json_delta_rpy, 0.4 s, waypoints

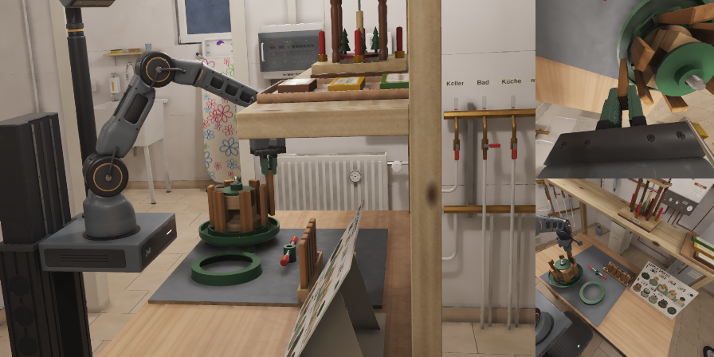R 464 244 219, -1 -1 -100, -86 -51 1, 13. Base. Camera 875 -1728 657, -20 95 -22, 98 19 -6

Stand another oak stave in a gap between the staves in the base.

{"arm": {"position": {"x": -18.7, "y": -8.8, "z": 0.0}, "rotation": {"roll": 0.1, "pitch": -0.5, "yaw": -1.8}, "grip": 0.07}, "base": {"forward": -0.1, "left": 0.0, "turn_left": 0.0}}
